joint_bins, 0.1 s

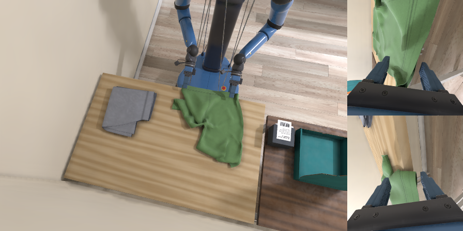R joints -25 -34 118 -42 -33 -40, 398 -156 10, 87 0 -50, -50 0 -87, 70. L joints -32 -33 117 -47 -39 147, 398 138 10, 86 0 -50, -50 0 -86, 70. Torso joints 632. Base. Camera 1038 -59 1280, -32 -9 -94, -23 97 -2

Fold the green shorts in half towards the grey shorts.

130 130 126 130 129 125 189 130 130 126 129 129 126 190 128 128 128 128
